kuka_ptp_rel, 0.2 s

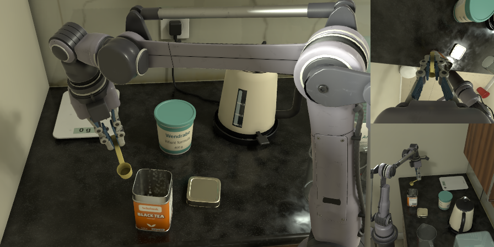R joints -14 15 102 -12 94 -135, 441 60 189, -2 -23 -97, -52 -83 20, 9. Camera -45 426 714, 49 -60 -63, -77 -64 1

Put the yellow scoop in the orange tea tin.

PTP_REL {A1 -5.03, A2 -8.55, A3 1.15, A4 -8.75, A5 -3.80, A6 12.48}
GRIP(6.2)
